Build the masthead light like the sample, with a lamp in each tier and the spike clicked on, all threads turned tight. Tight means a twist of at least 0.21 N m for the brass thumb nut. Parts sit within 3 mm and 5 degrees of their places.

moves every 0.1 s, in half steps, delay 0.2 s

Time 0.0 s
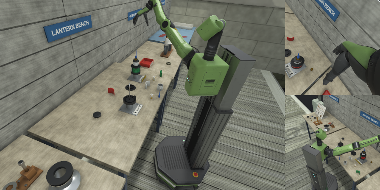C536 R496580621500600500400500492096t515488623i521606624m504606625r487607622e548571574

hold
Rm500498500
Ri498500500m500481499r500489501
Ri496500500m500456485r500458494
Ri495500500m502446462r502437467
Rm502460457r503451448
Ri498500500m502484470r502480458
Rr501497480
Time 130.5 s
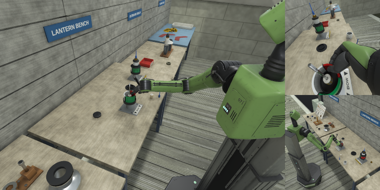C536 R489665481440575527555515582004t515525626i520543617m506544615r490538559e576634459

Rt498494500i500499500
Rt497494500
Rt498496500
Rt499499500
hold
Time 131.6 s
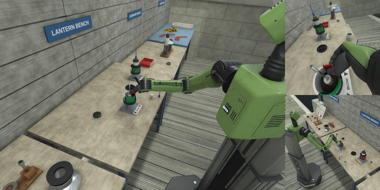C536 R490663481440575528555514582011t513518625i520542618m506544614r490538559e576634460

R515472528514498494500
R488482533512486487500t500501500
R460488534509474481500
R446488534508470480500
R445488533508470480500
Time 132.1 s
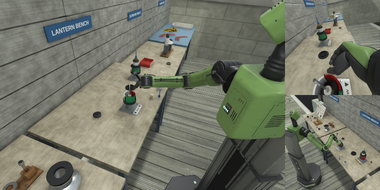C536 R490656487443576531550502586009t513520625i520542617m506544614r490538559e576629464

R450486533509470478500
R454484534509470478500
R457482537511472480500
R457482537512472481500
R460482537513470480500
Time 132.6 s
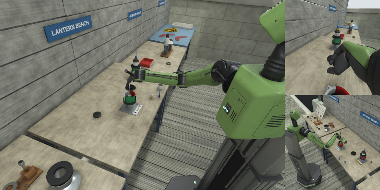C536 R476653496452585523523487596008t514520625i520542617m506544614r490538559e568626464

R465480538513472480500
R467480538513472480500
R469478539516472480500
R472478539516472480500
R476476540518474481500
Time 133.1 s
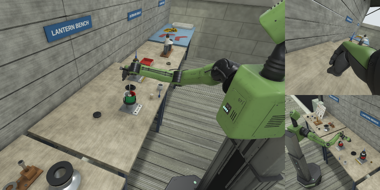C536 R467649506462590522496475597008t514520625i520542617m506544614r490538559e560623463

R479476540518474481500
R479476540519474480500
R482476540519474480500
R484478537521476481500
R490480531516482485500
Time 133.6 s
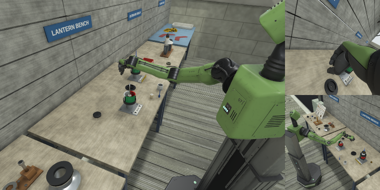C536 R460642518475592529464463586008t514520625i520542617m506545614r490538559e553618463

R494486524512488490500
R498492511505494494500
R500496503503498497500
hold
hold
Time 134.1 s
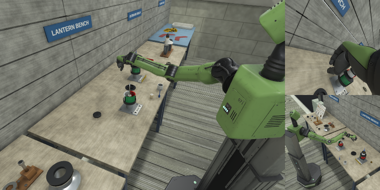C536 R458639525481591536449459576008t514520625i520542617m506545614r490538559e549614462

B500500499
B500500490
B500500475
R503500503 B500500457
B500500444
R504500504 B500500436
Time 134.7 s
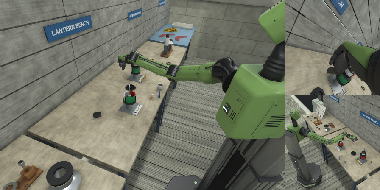C536 R463638530483591538451459577008t514520625i520542617m506545614r490538559e553614465

B500500435
B500500440
B500500450
R498500496 B500500464
R497500497 B500500481
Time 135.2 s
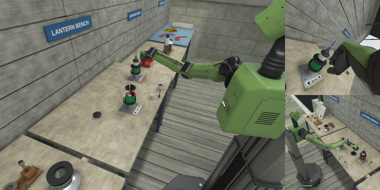C536 R507639560491591541470459586008t514520625i520542617m506545614r490538559e578614476

R496500496
R496498496
hold
hold
hold
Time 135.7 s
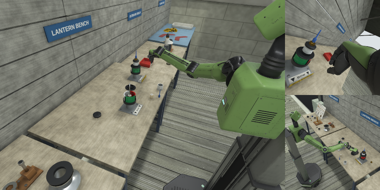C536 R520639567494591541476459588008t514520625i520542617m506544614r490538559e586614478

R500502500
R499510499e500510500
R499524499e500526500
R500540500e500540500
R500550500e500546500
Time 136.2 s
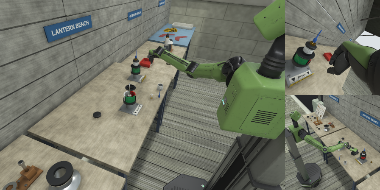C536 R520639566494591541476459588008t514520625i520542617m506544614r490538559e586615478

R500558500e500548497
R499552499e499546499
R499544499e500544500
R499542499e500544500
R500538500e499542501
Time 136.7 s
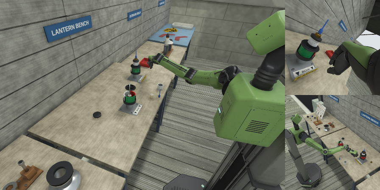C536 R520652566494591541476459588008t514520625i520542617m506544614r490538559e586627478

R500526500e499534501
hold
hold
hold
hold
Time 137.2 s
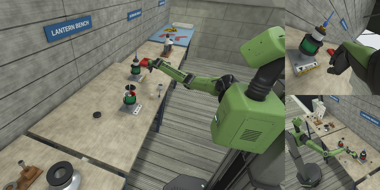C536 R520661567494591541476459588008t514520625i520542617m506544614r490538559e586637478

hold
R491508495500494494500t502505499i498517507m498494484r500502507
R483514486501486487500t501497499i497533508m500499462
R474520478504480481500t501487500i497539507
R467522474504476479500t500481500i497532502m501503484r500501502
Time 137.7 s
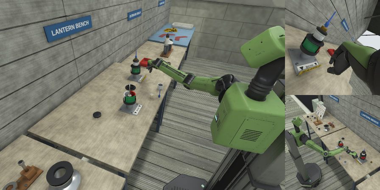C536 R519662566496591541472460587009t514522625i520551622m504541604r490538563e585637478

R464524472505474477500i497517500m501501495
R464524472506472476500i498507499
R464522472506472476500m501501497
R462520470506474476500
R462518470508474477500
